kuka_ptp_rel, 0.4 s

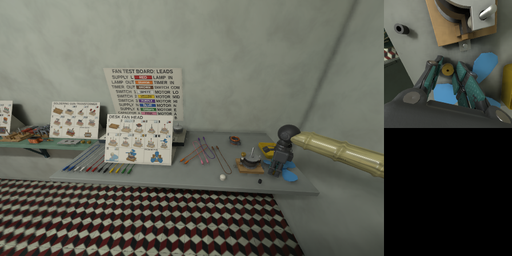R joints 104 72 78 109 94 89 -20, 666 -447 28, 0 0 -100, 84 -55 0, 33. Torso joints 478. Base. Camera 142 0 556, 89 1 -46, 1 -100 0

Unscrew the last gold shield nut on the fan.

PTP_REL {A1 1.21, A2 -0.10, A3 0.36, A4 -0.09, A5 0.86, A6 1.29, A7 0.03}
